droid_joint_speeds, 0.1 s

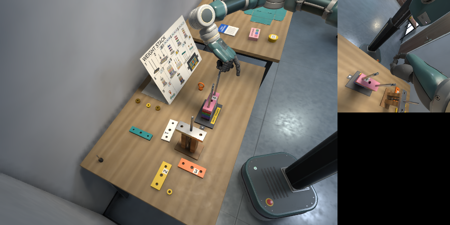R joints 85 63 -87 83 124 -103 -122, 463 -294 306, 6 13 -99, -80 59 2, 0, tips 33 80 94, 29 112 120, 5 39 69, -10 37 61, -22 37 59. Torso joints 765. Base. Camera 739 251 868, -6 -56 -82, -99 15 -4

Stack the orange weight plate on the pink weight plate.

[0.00, -0.01, 0.00, 0.01, 0.00, 0.01, 0.02, 1.00, 0.000, 0.000, 0.000, 0.000, 0.000, 0.000, 0.000, 0.007, -0.009, 0.000, -0.011, -0.014, 0.000, 0.000, 0.000, 0.000, 0.000, 0.000, 0.00]
